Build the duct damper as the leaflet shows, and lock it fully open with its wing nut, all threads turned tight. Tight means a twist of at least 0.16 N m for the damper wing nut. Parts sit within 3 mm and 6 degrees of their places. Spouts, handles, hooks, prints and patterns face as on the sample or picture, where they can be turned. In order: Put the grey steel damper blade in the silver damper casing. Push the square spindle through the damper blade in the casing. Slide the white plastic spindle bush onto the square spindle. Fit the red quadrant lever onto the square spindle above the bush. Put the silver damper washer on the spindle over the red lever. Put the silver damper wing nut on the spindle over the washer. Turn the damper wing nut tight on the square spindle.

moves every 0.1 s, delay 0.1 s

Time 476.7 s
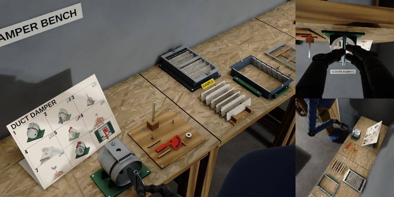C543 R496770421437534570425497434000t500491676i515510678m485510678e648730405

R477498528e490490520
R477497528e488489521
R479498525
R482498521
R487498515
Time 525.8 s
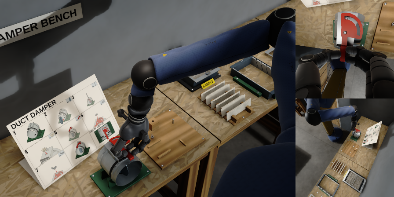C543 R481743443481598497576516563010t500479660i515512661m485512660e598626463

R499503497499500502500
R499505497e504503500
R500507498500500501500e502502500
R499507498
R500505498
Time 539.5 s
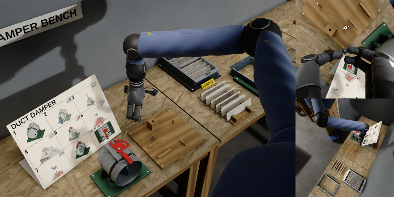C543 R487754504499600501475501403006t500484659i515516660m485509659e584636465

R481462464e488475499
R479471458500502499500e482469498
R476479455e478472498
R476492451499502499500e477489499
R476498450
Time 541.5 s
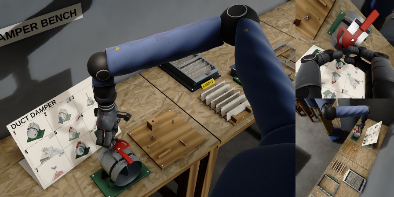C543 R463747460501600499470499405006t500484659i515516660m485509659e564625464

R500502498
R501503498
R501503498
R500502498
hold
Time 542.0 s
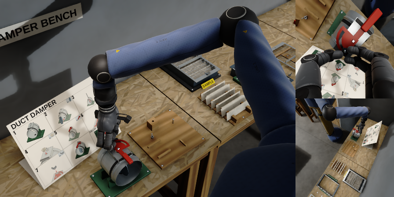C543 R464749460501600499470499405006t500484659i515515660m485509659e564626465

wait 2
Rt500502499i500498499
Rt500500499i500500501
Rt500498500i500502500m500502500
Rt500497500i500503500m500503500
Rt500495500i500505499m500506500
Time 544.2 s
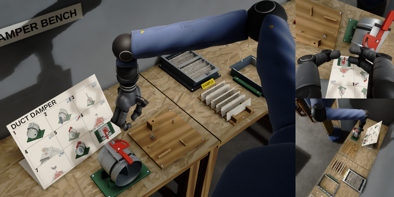C543 R483741481500600500432500427020t500478659i515521660m485520660e583621464

R531527532501527499500
R527536527501527500500
R524543522501526500500
R522546520501525500500
R518546517501522500500
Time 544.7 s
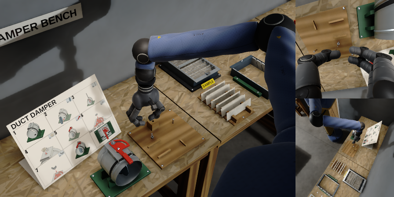C543 R498759497501600499405500468020t500478659i515521660m485520660e593632464

R514543513502517500500
R509535507502511500500e494517502
R504524502501505501500e494511502
R500512499
R500504497
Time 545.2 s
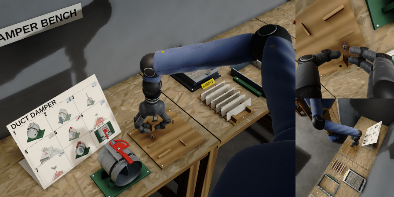C543 R504778502501600500401501490020t500478659i515521660m485520660e592641465

hold
hold
hold
R500502499500504500500
R500506499500507500500
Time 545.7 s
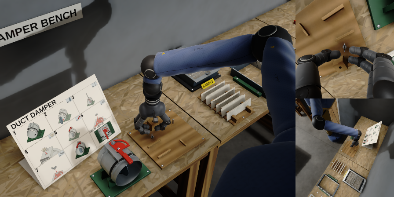C543 R504779502500600501401500490020t500478659i515521660m485520660e593642465

R501511500500511500500
R502514500500513500500
R501516500500510500500
R501516499501506500500
R500512498501503501500
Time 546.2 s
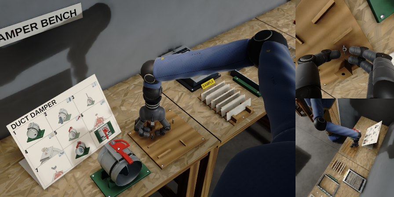C543 R504787503500600500400500508020t500478659i515521660m485520660e591646465

R501507498
hold
R500498499500500500500
R500498499
hold
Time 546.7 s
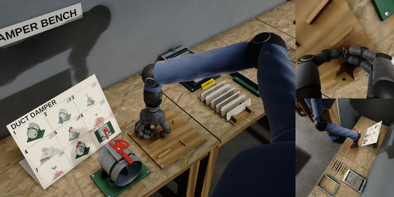C543 R504790503500600500400500510020t500478659i515520660m485520660e590648465

Rt500506500i500496500m500496500
Ri500495500m500495500
Rt500506500
Rt500504500i500495500m500495500
Rt500503500i500495500m500495500
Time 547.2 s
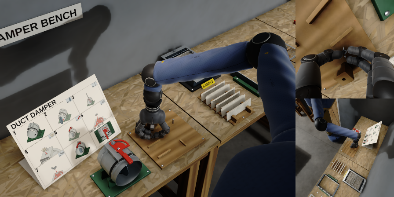C543 R504790503500600500400500510010t500484659i515516660m485516660e590648465

Rt500503500i500495500m500495500
Rt500503500i500495500m500495500
Rt500499500i500501500m500495500
Rt500501499i500499499m500500499
Rt500503498i500497498m500500499
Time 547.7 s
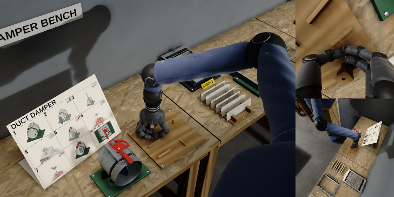C543 R504790503500600500400500510004t500485659i515513661m485509660e590648465

Rt500503498i500497499m500500499
hold
Rt500502499
hold
hold
R500496498
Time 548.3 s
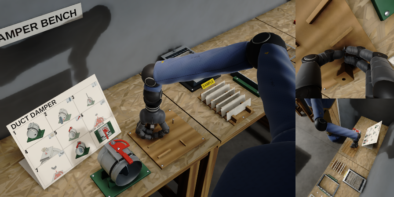C543 R504790503500600500400500510004t500485659i515513660m485510659e590648465

R500492498
R500484498e500492500
R499474497
R495463492
R490454487
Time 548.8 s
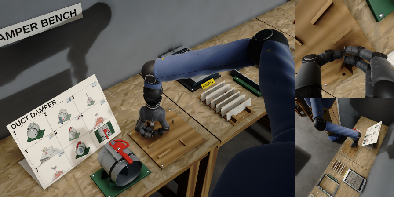C543 R504784502500600501400500510003t500485659i515513661m485509659e592644465

R486448484
R484447482e497482500
R484447481t500503498i500497498e493481500
R482448480i500496498e492480500
R479453476m500499499
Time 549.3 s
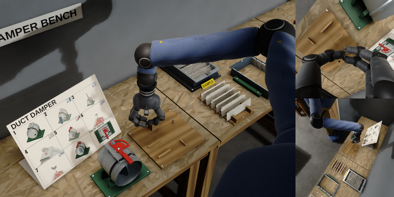C543 R497759495499600501400499510003t500485659i515513661m485509659e594635464

R474459470t500503498
R468469464t500504498e472478501
R464479461m500499500e462470500
R463489458500500499500t500503498e458473499
R463497458t500502499e460488499
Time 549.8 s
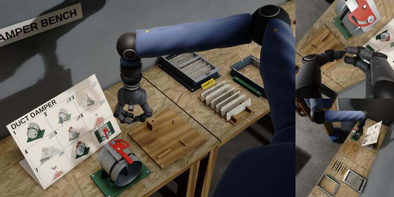C543 R482741480500600501400499510002t500486659i515513661m485508658e584623464

R465502460m500501501e465500500
R471505466i500497498e470504500
R482509478
R493511490
R499507497
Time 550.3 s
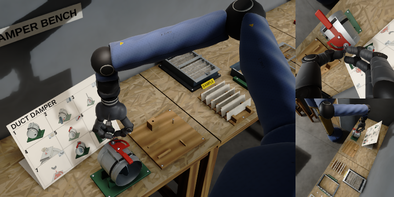C543 R466743462501600501400500510003t500486659i515513660m485509659e567620464

hold
hold
hold
hold
R500499498501500499500
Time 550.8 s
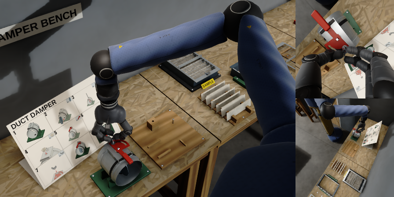C543 R465745462500600501400500510003t500486659i515513660m485509659e566621464

R500499498502500498500
R499500498502500498500
R500500499502500498500
R500501499502500497500
R500501498
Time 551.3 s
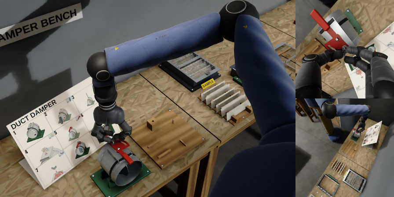C543 R465745462503600503401503510003t500486659i515513660m485509659e563621464

R500503498
R501503498
R501502498
hold
R500499498
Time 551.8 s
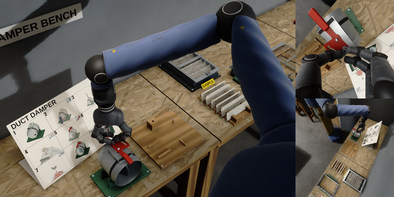C543 R465747462505600504401504510003t500486659i515513660m485509659e561622464

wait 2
Rt500501500i500498500
Rt500500499i500499500
Rt500498500i500502500m500502500
Rt500497500i500503500m500503500
Rt500496500i500505500m500505500
Rt500492500i500508500m500510500
Rt500486500i500515499m500518500
Rt500481504i500522507m500524506
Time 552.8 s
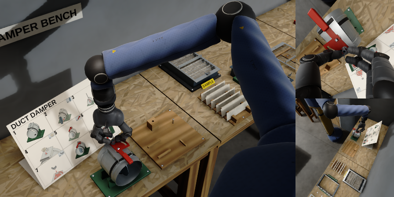C543 R465747462505600504401504510012t500481659i515517660m485514659e561622464

Rt500481512i500522516m500523516
Rt500482515i500514513
Rt500489512m500507509
Rt500494506i500504503m500505504
hold
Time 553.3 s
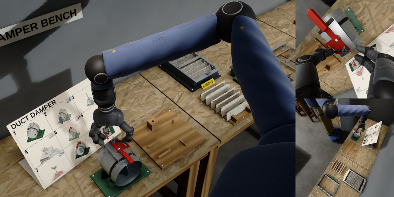C543 R465747462505600504401504510064t500455673i515542674m485542675e561622464

Rt500495501
Rt500499499
Rt500502497
hold
hold
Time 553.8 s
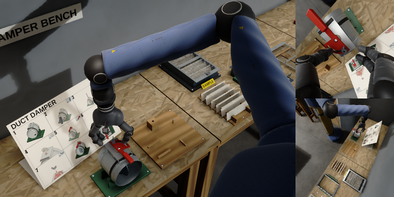C543 R465747462505600504401505510068t500455674i515546676m485546677e561622464

hold
R500497498t500499501
R500495498t500497502
R500493499t500497503
R500490499
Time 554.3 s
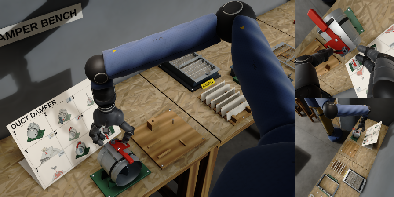C543 R465747462505600504401504510069t500455673i515546676m485546677e561621464

R499489499500502500500
R498489499500503501500
R496491499500505501500
R495493499499506502500
R494495500499507502500e500500500
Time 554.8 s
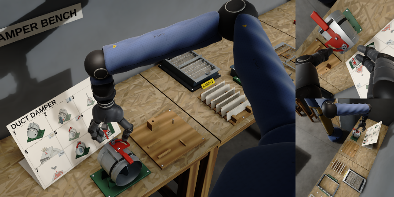C543 R464743462504600503401503514071t500453675i515546676m485546677e562620464

R495497500499507502500
R494498500499507502500
R495500500499507502500
R496500500499507501500
R497500499499505501500
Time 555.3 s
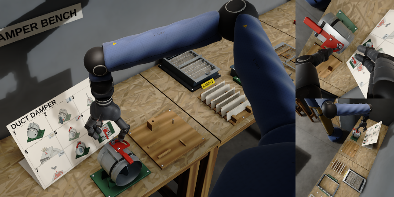C543 R461742463501600501404500527071t500453675i515546676m485546677e563621464

R497499499500503501500
R499499498
R500498498500501500500
hold
hold
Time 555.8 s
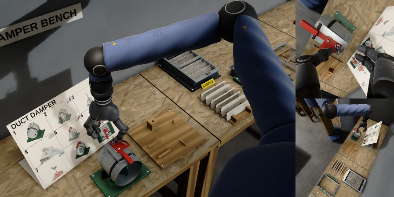C543 R460742463500600500405500532071t500453675i515546676m485546677e562621464

R500499498
hold
hold
R500499498
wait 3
R499498496
R497498492
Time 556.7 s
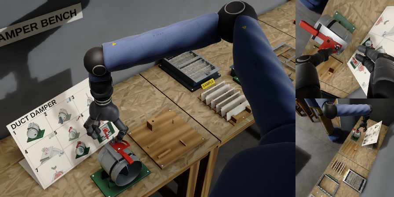C543 R460743463500600500405500532071t500453675i515546676m485546677e562622464

R496498489
R494499489
R491499490
R488499491
R486498494e485500498
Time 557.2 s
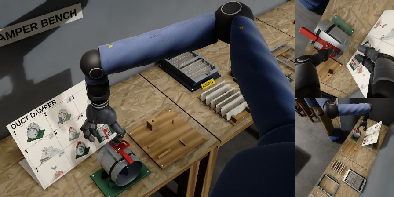C543 R457743459500600500405500532071t500453675i515546676m485546677e559622464

R485498498e486499498
R486498504t500502499e487500498
R488499508t500503499e488501498
R492499511
R496498513t500503500
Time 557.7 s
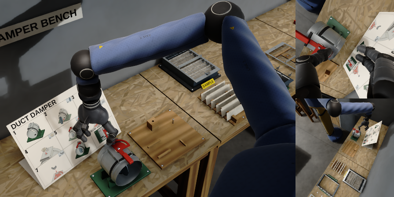C543 R450743460500600500405500532072t500451675i515546676m485546677e552621463

R502498514t500503500
R506499513
R511499510
R513499507t500499500
R515498503t500498501
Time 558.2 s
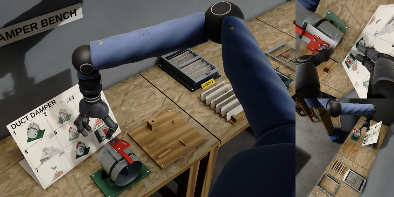C543 R451743467500600500405500532067t500456675i515546676m485546677e554622463

R515498498t500497501
R515499492t500496501
R513499488
R508498485t500495500
R504498484t500496500e501498500
